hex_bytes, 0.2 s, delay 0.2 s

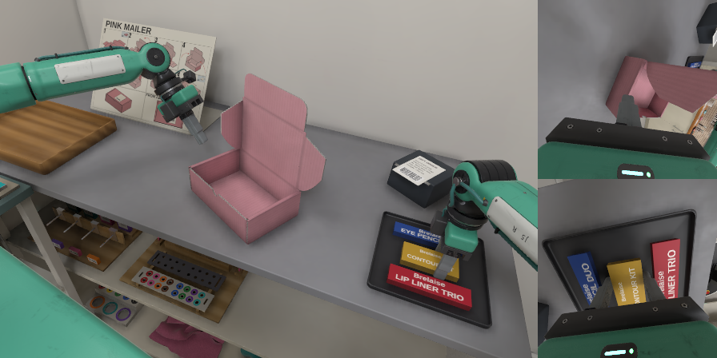R 375 553 460, 0 100 -1, -39 0 -92, 54. L -148 460 751, 52 81 -28, 68 -59 -43, 0. Base. Camera 1423, 3 61 79, 100 -4 0

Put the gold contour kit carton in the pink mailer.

68F87F65480080080091E800800800800800800FFB800800800
